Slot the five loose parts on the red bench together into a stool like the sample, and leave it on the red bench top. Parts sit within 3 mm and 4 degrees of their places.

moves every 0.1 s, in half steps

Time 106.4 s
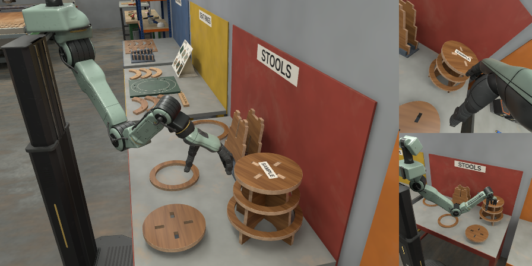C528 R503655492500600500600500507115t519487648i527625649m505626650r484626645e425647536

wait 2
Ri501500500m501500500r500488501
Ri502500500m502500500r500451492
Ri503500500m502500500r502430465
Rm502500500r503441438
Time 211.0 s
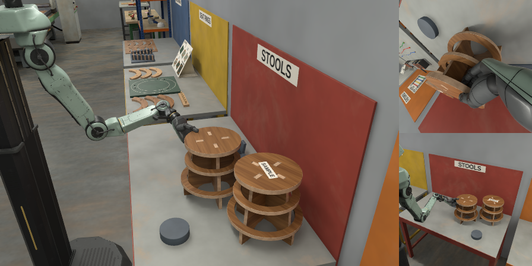C528 R494675589565468431525595480014t519541648i531573649m508574649r487552567e374672605

hold
R498500500500500500500t503520493i498491497m499493498
Rt501507498i499497499m500498499
Rt500499500i500501500m500501500
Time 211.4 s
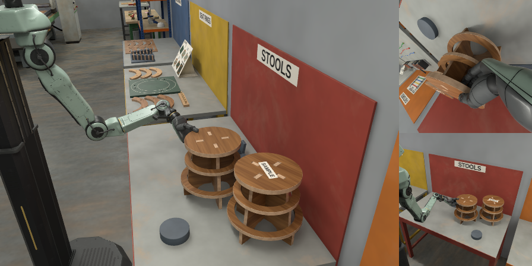C528 R494675589566469431524595481016t519539649i531573649m508574649r487552567e374672605

R500500500
Ri500501500m500501500
Rt500500499i500501500m500501500
Rt500498500i500503500m500503500
Rt500493500i500507500m500507500r500498503
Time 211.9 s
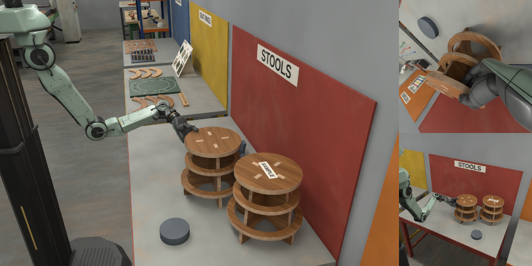C528 R494675589565468431525595480020t519537648i531576650m508577649r487552567e374672605

Rr500497507
Ri500503500m500503500r500497508
Rt501499500m500499501r500499507
Rr500499505
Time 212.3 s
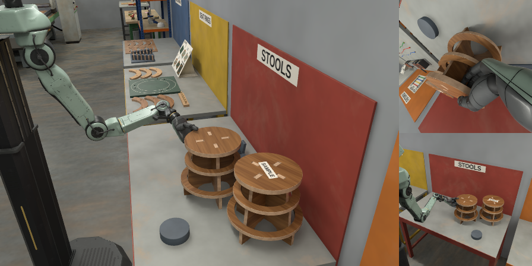C528 R494675589565468431525595480031t519531648i531581650m508582649r487549576e374672605

hold
Rr500500502
hold
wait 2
R493500509
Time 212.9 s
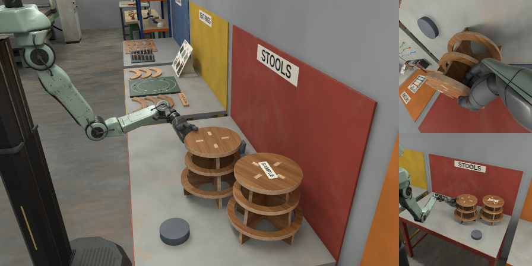C528 R494675589565468431525595480030t520532648i531581650m508581650r487549579e374672605

R481500519
R466500535
R453498545t500498500i500502500m500502500
R448498552t500494500i500506500m500506500
